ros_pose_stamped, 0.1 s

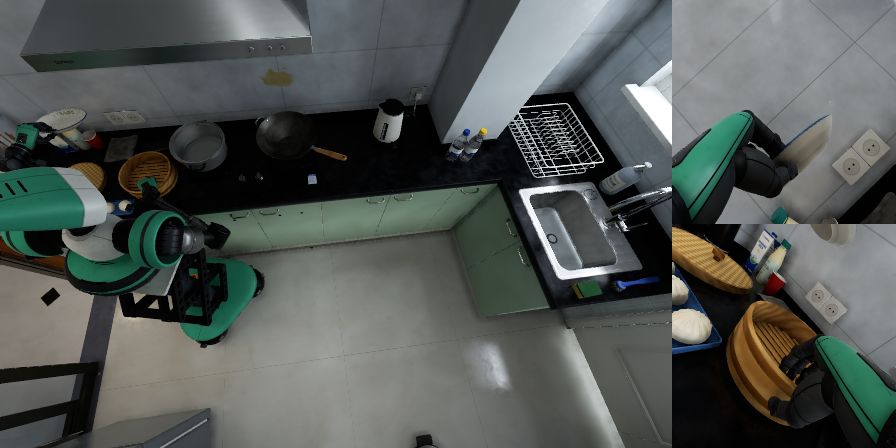R 387 171 419, 23 24 -94, 66 68 33, 28, tips 15 25 124, 21 69 125, 4 68 125, -13 68 122, -27 71 109. L 494 482 688, 76 7 -65, -65 11 -75, 0, tips 17 -35 123, 21 -49 125, 6 -47 124, -12 -46 121, -27 -48 109. Base. Camera -220 -804 1617, 40 3 -92, 10 -100 1
right_pose: {position: {x: 0.3865, y: 0.1709, z: 0.4191}, orientation: {x: 0.370, y: 0.913, z: 0.157, w: 0.064}}
right_gripper: {position: 0.0284}
right_thumb: {thumb_x: 0.0152, thumb_y: 0.0248, thumb_z: 0.1242}
right_index: {index_x: 0.0210, index_y: 0.0686, index_z: 0.1252}
right_middle: {middle_x: 0.0042, middle_y: 0.0679, middle_z: 0.1251}
right_ring: {ring_x: -0.0128, ring_y: 0.0677, ring_z: 0.1219}
right_little: {little_x: -0.0275, little_y: 0.0710, little_z: 0.1092}
left_pose: {position: {x: 0.4941, y: 0.4824, z: 0.6877}, orientation: {x: -0.614, y: 0.668, z: -0.256, w: 0.333}}
left_gripper: {position: 0.0000}
left_thumb: {thumb_x: 0.0169, thumb_y: -0.0354, thumb_z: 0.1234}
left_index: {index_x: 0.0213, index_y: -0.0493, index_z: 0.1254}
left_middle: {middle_x: 0.0056, middle_y: -0.0465, middle_z: 0.1236}
left_ring: {ring_x: -0.0121, ring_y: -0.0457, ring_z: 0.1215}
left_little: {little_x: -0.0270, little_y: -0.0480, little_z: 0.1085}
base: {forward: 0.0000, left: 0.0000, turn_left: 0.000}

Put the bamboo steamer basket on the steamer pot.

right_pose: {position: {x: 0.3865, y: 0.1712, z: 0.4077}, orientation: {x: 0.370, y: 0.913, z: 0.158, w: 0.064}}
right_gripper: {position: 0.0212}
right_thumb: {thumb_x: 0.0152, thumb_y: 0.0284, thumb_z: 0.1242}
right_index: {index_x: 0.0210, index_y: 0.0645, index_z: 0.1252}
right_middle: {middle_x: 0.0042, middle_y: 0.0628, middle_z: 0.1252}
right_ring: {ring_x: -0.0128, ring_y: 0.0616, ring_z: 0.1219}
right_little: {little_x: -0.0275, little_y: 0.0659, little_z: 0.1092}
left_pose: {position: {x: 0.4936, y: 0.4822, z: 0.6892}, orientation: {x: -0.613, y: 0.667, z: -0.258, w: 0.336}}
left_thumb: {thumb_x: 0.0171, thumb_y: -0.0719, thumb_z: 0.1043}
left_index: {index_x: 0.0189, index_y: -0.0299, index_z: 0.1163}
left_middle: {middle_x: 0.0051, middle_y: -0.0404, middle_z: 0.1200}
left_ring: {ring_x: -0.0119, ring_y: -0.0444, ring_z: 0.1209}
left_little: {little_x: -0.0265, little_y: -0.0466, little_z: 0.1081}
base: {forward: 0.0000, left: 0.0001, turn_left: 0.000}
